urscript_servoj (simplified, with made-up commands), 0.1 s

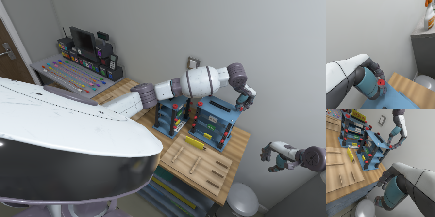R joints 119 59 -111 101 99 -40 -10, 732 -243 197, 1 0 -100, 67 74 1, 31, tips 22 32 153, 33 84 154, 9 83 154. L joints 91 21 -58 76 50 -77 27, 904 14 266, -1 0 -100, -95 32 1, 17, tips 25 -38 153, 34 -75 155, 8 -76 153. Torso joints 514. Base. Camera 68 -180 890, 54 51 -67, 72 -69 5
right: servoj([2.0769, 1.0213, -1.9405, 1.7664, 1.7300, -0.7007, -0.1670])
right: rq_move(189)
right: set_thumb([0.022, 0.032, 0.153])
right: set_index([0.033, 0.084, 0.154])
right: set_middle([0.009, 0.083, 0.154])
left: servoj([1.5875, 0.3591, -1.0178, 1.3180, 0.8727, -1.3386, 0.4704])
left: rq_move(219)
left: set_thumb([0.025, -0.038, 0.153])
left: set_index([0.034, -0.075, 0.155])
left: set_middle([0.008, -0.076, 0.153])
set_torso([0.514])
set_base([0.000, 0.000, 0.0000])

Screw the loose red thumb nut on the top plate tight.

right: servoj([2.0767, 1.0224, -1.9403, 1.7665, 1.7310, -0.7010, -0.1684])
right: set_index([0.033, 0.083, 0.154])
left: servoj([1.5843, 0.3630, -1.0084, 1.3149, 0.9003, -1.3200, 0.4261])
left: rq_move(252)
left: set_thumb([0.022, -0.060, 0.146])
left: set_index([0.032, -0.063, 0.151])
left: set_middle([0.008, -0.067, 0.150])
set_base([0.000, 0.000, 0.0001])
